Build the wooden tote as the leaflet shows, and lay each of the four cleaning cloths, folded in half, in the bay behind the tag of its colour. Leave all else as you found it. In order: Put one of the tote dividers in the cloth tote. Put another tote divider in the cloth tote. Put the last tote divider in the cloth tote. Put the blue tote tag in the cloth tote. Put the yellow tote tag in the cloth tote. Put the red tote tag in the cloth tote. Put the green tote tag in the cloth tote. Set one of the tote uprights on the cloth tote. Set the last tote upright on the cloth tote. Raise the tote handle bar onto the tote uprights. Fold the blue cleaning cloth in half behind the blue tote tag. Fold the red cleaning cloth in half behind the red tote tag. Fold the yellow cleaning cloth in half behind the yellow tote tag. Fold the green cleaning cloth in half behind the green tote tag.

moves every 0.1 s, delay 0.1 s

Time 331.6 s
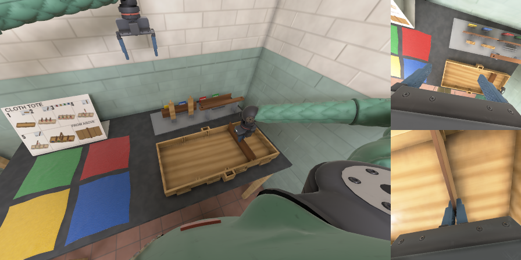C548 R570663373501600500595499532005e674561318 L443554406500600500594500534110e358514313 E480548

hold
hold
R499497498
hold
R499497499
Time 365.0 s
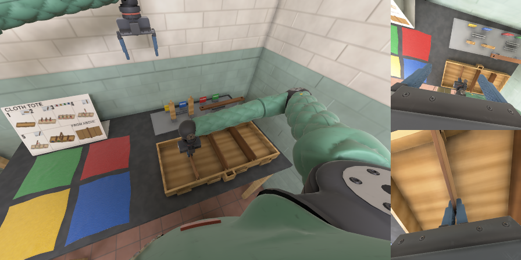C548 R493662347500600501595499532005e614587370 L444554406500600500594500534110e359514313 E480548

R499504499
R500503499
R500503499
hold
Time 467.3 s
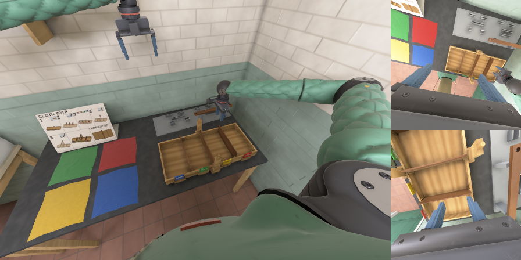C548 R542652415500600499468501595051e647566351 L443554405500600500594500534110e357514312 E480548

R500509538
R500509537
R499510537e473507520
R499510537500499500500
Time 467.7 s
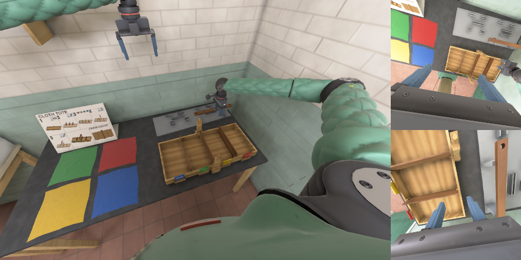C549 R542657432500600500467500594051e640569357 L443554405500600500594500534110e357514312 E480548

R499510538
R499509538
R499509538
R499509538
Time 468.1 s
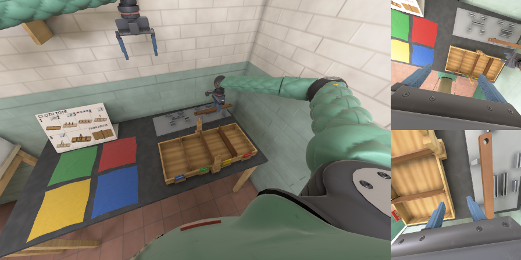C549 R542661448500600499466501594051e631571363 L443553405500600500594500534110e358513311 E480548

R500510537501499500500e463512519
R499510538e460510520
R499510536
R499513532
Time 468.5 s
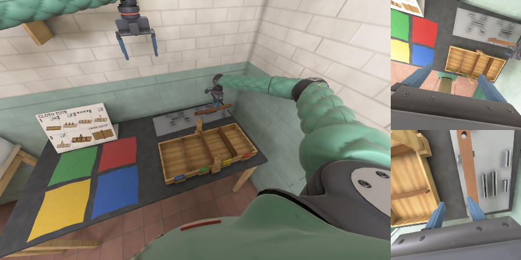C549 R542667464500600499465501594051e620575369 L443554405500600500594500534110e357513311 E480548

R500519525
R500525517
R500531508
R499535502
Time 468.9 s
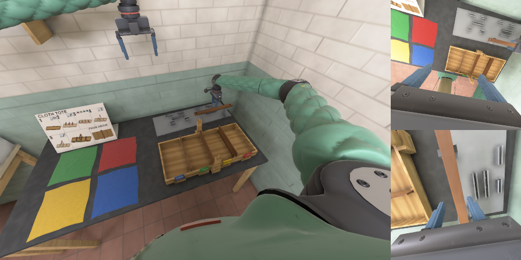C549 R542674475500600499465501594051e610579373 L444553405500600500594500534110e358513311 E480548

R500533499e472521505
R499528498
R500518499
R499512498
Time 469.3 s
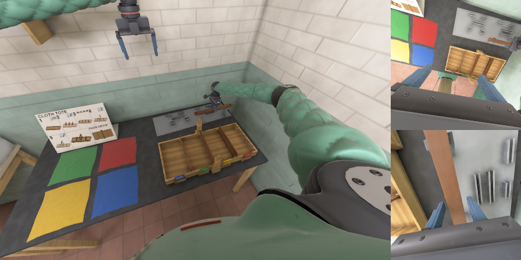C549 R542689476500600499465500594051e604586374 L444553405500600500594500534110e358513311 E480548

R500505498
R499500498
hold
hold
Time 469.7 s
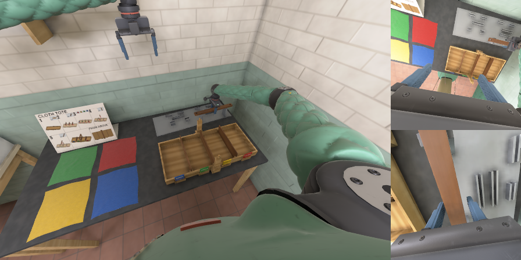C549 R542692476500600500465500594051e603588374 L444553405500600500594500534110e358513311 E480548

hold
R499498498500500500460
R500498498500500500460
R500498498500500500460
R500498499501500500468
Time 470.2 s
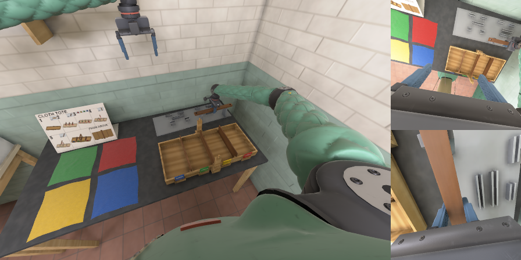C549 R542692476500600500465500594032e603588374 L444553405500600500594500534110e358513311 E480548

hold
hold
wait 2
R499493498
R499487498
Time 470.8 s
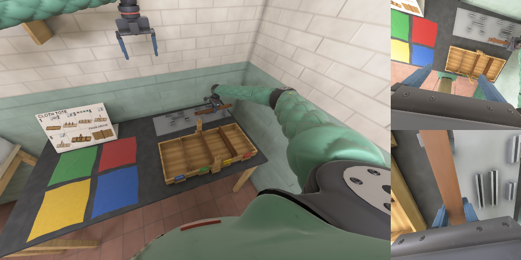C549 R542692476500600500465500594032e603588374 L444553405500600500594500534110e358513311 E480548

R500479499
R500472499
R500464498e494489506
R500459498e495486506
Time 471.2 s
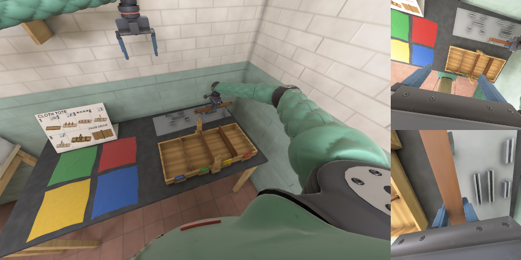C549 R542686476500600501465499594032e606585373 L444553405500600500594500534110e358513311 E480548

R498457497e496487505
R499459495e497489504
R498466489499504500500e499492502
R496471482499508500500e503492500
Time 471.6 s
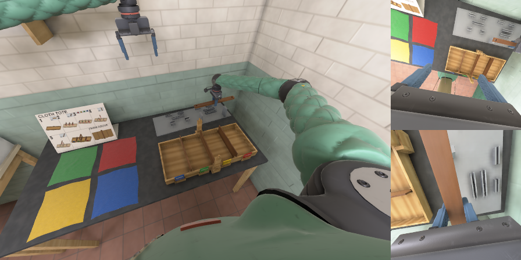C549 R542670476500600501465499594032e611577373 L444554405500600500594500534110e358513311 E480548

R494478473500512500500
R493481467500513500500
R493484465499514500500
R492485465499515500500
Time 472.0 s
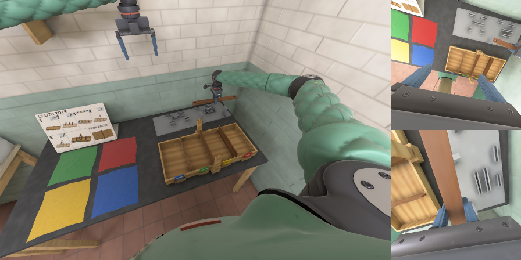C549 R540661466500600501479499598032e619572370 L444553405500600500594500534110e358513311 E480548

R491485464500515500500
R492485464500515500500
R492486465499515500500e505498497
R493489466499515500500e504497498
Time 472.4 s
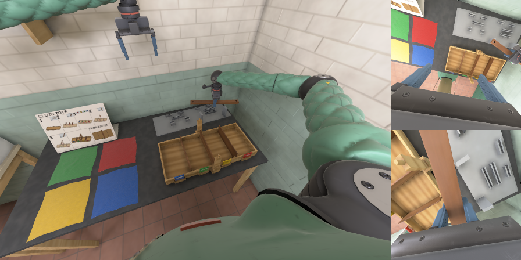C549 R537656452500600501500499600032e627571366 L443553405500600500594500534110e358513311 E480548

R492492469500514500500
R493496470500514500500
R494498471499514500500
R494499471499515500500
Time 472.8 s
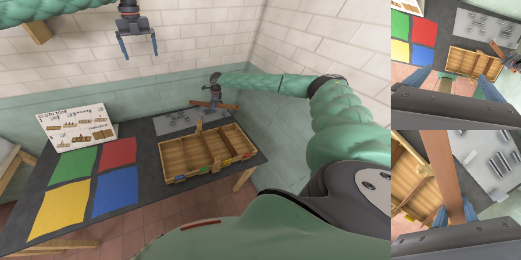C549 R534653440500600501521499598032e632569363 L443553405500600500594500534110e358513311 E480548

R493499472500515500500
R493499472500515500500
R494499472500515500500
R494499472500515500500e501502499
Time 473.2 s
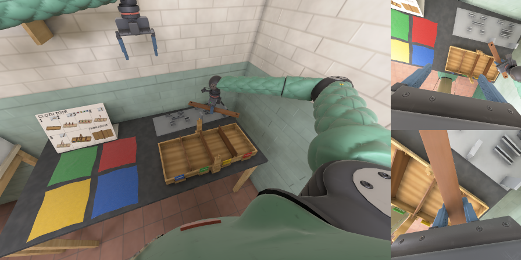C549 R531653428500600500544500590032e636570360 L443554405500600500594500534110e358513311 E480548

R493499472500514500500e498502501
R493499472500514500500e499504500
R494499471500515500500e499504500
R494499471500515500500
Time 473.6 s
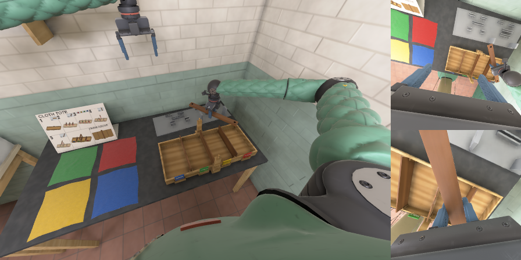C549 R529654418500600501560499580032e638570359 L443554405500600500594500534110e358514312 E480548

R493499472499514500500
R493500472499514500500
R494499473500515500500
R494499472500515500500
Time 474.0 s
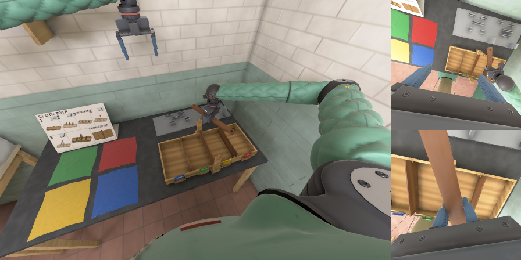C548 R526654407500600500575500566032e639571357 L443554405500600500594500534110e358514312 E480548

R494499471500515500500
R493499471500514500500
R493499472500514500500
R494501474500514500500
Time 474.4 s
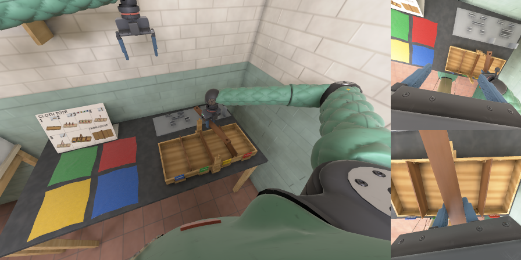C548 R524655395500600500589500546032e641573355 L443554405500600500594500534110e358514312 E480548

R495508478500512500500e495505503
R496516483500508500500
R497522491500504500500
R499524495
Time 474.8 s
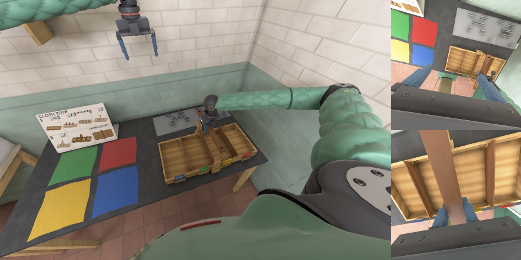C548 R522658388500600501594500533032e641574356 L443554405500600500594500534110e358514312 E480548

R500519498
R500513498
R499505499
L499498497
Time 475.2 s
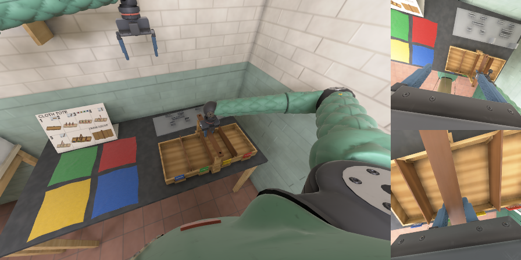C549 R522667387500600500595500532032e640578355 L444554405500600500594500534110e358514312 E480548

hold
hold
hold
hold
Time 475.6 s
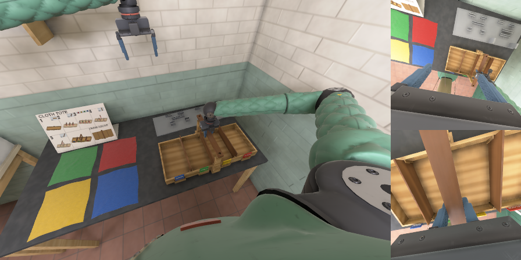C548 R522668387500600500595500532032e639579355 L443554405500600500594500534110e358514312 E480548

R499499498500501500500
R499500498
R499501498
R499502499
R499502498
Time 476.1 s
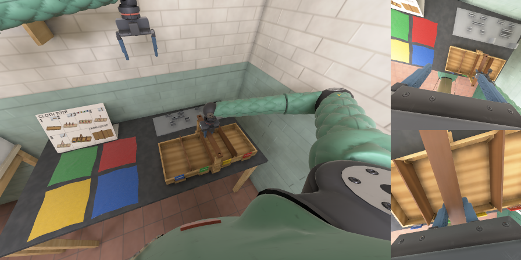C548 R522669387500600500595500531032e639579355 L443554405500600500594500534110e358514312 E480548

R499502498
R500502499
R500503499
R500503499
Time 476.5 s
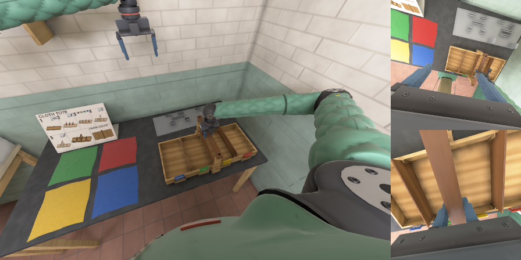C548 R522671387500600500595500531032e639580355 L443554405500600500594500534110e358514312 E480548

R499503498
R499502499
R499502499
R500502499
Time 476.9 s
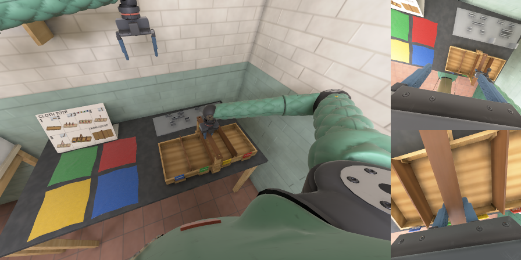C548 R522672387500600500595500531032e638581356 L443554405500600500594500534110e358514312 E480548

R500503498
R500503498
R500503498
R500502498
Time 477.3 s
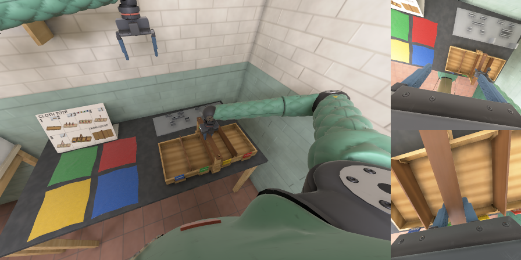C548 R522674387500600500595500531032e638581356 L443554405500600500594500534110e358514312 E480548

R499502499
R499502499
hold
R500503498
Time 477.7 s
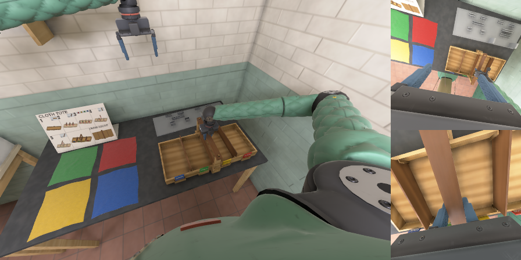C548 R522675388500600500595500531032e638582356 L443554405500600500594500534110e358514312 E480548

hold
R499498499
hold
hold
L499498497
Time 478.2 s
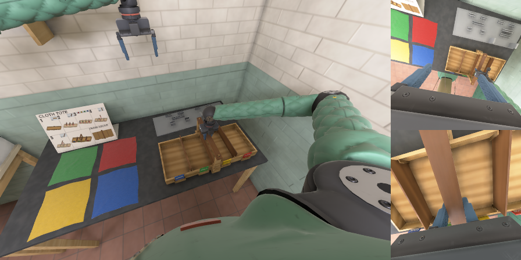C548 R522675388500600500595500531032e638582356 L443554406500600500594500534110e358514312 E480548

hold
hold
R500499498
R500501498
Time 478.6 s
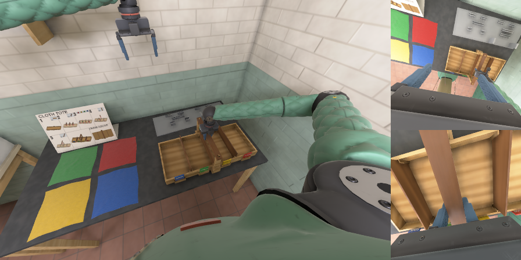C548 R522675387500600500595500531032e638582356 L443554405500600500594500534110e358514312 E480548

R500503498
R500505498
R500506498
hold
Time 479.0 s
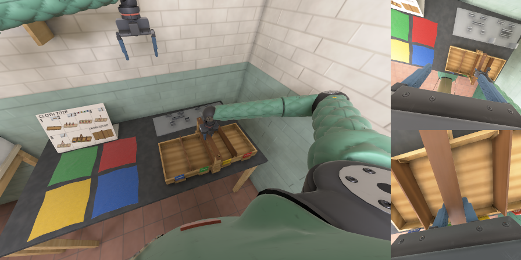C548 R522675388500600500595500531032e638582356 L443554405500600500594500534110e358514312 E480548

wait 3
R500506498
hold
hold
R500498498
R500499498500500500521
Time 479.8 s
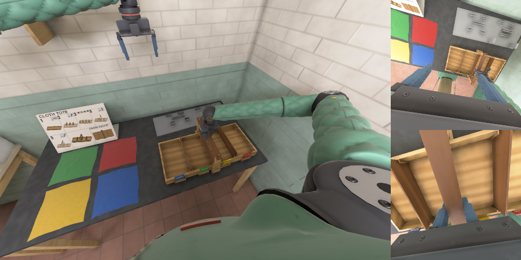C548 R522675388500600500595500531032e638582356 L443554406500600500594500534110e358514313 E480548

hold
hold
hold
hold
